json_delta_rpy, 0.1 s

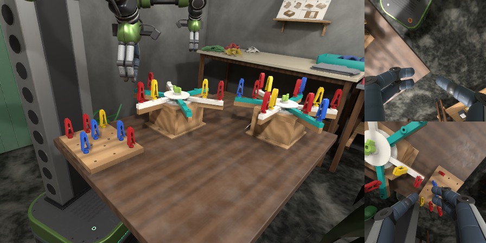R 355 -83 196, 0 0 -100, 34 -94 0, 25, tips 0 -22 146, 12 21 146, -12 20 146. L 303 441 206, 0 0 -100, -47 88 0, 37, tips 0 28 130, 12 -27 131, -12 -26 131. Base. Camera 770 -590 354, -40 82 -42, 89 46 5

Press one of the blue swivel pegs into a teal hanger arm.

{"right": {"position": {"x": -14.9, "y": -15.0, "z": -9.8}, "rotation": {"roll": -0.2, "pitch": 0.0, "yaw": 3.7}, "grip": 0.21}}
